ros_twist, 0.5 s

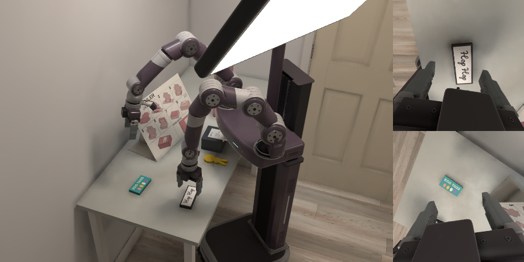R 547 -177 296, 20 0 -98, -8 -100 -2, 86. L 372 77 106, 0 0 -100, 57 -82 0, 85. Base. Camera 898 1332 1461, -32 -73 -61, -91 40 0

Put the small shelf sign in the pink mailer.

right_twist: {linear: {x: -0.012, y: 0.054, z: -0.223}, angular: {x: -0.11, y: 0.19, z: 0.79}}
right_gripper: {position: 0.086}
left_twist: {linear: {x: -0.030, y: -0.066, z: -0.069}, angular: {x: -0.01, y: -0.01, z: 0.46}}
left_gripper: {position: 0.085}
cmd_vel: {linear: {x: 0.000, y: 0.000}, angular: {z: 0.000}}
